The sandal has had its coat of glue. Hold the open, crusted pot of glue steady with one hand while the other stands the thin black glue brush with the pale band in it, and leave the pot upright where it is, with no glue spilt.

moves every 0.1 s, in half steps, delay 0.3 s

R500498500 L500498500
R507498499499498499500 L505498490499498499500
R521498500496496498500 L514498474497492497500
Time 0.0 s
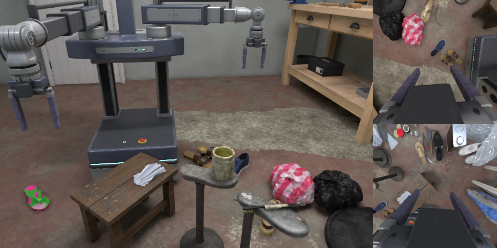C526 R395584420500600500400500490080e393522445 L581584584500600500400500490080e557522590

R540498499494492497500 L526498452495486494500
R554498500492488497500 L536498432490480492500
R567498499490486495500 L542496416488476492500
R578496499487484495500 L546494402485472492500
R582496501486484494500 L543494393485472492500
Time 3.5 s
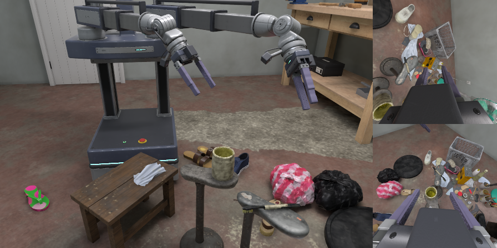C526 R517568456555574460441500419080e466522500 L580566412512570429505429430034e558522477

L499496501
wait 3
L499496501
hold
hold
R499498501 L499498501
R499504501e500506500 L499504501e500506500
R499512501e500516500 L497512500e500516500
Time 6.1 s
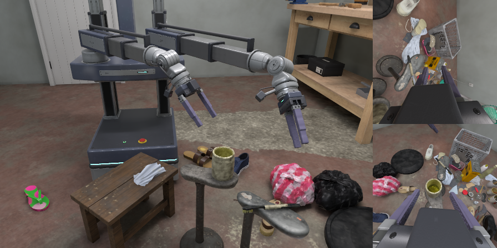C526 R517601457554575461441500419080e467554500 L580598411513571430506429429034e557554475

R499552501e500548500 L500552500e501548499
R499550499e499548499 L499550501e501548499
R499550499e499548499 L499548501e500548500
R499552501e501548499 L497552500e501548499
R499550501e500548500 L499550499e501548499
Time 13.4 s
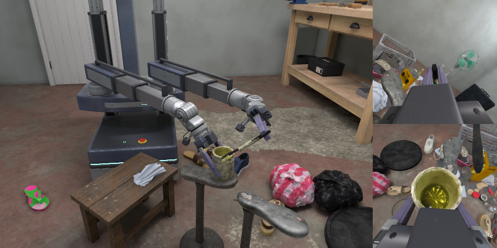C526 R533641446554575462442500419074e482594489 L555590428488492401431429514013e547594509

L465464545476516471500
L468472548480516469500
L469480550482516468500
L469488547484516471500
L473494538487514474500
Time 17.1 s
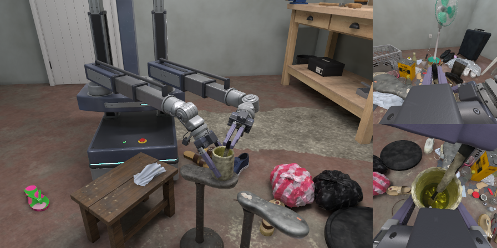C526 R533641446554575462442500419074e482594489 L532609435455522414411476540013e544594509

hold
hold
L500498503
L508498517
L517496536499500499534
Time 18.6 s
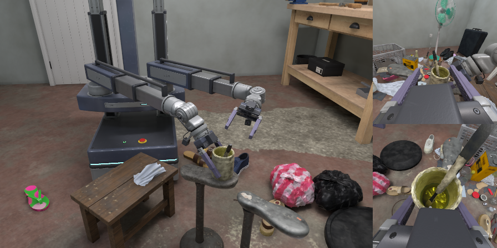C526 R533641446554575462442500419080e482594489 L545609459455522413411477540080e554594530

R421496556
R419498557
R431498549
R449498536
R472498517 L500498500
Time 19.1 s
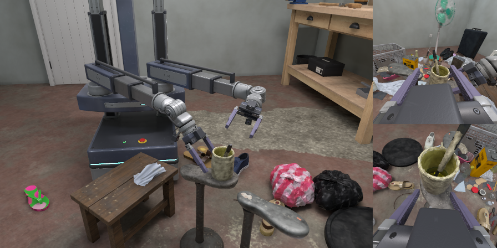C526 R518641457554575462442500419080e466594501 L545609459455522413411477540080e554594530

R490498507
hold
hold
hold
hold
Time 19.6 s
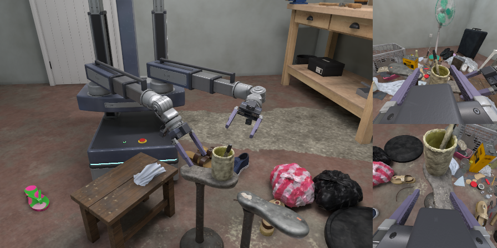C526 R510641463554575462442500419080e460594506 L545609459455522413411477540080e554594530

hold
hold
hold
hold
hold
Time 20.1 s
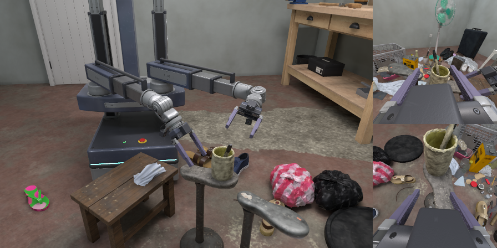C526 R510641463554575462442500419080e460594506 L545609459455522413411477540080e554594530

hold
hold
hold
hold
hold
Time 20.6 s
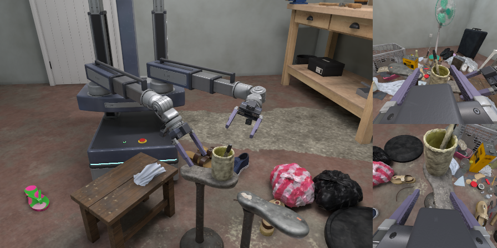C526 R510641463554575462442500419080e460594506 L545609459455522413411477540080e554594530

hold
hold
hold
hold
hold
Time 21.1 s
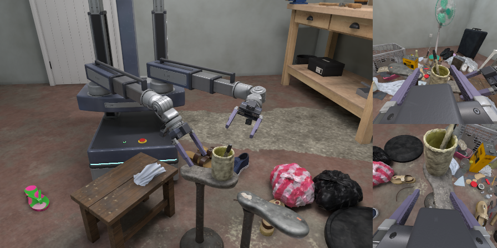C526 R510641463554575462442500419080e460594506 L545609459455522413411477540080e554594530

done
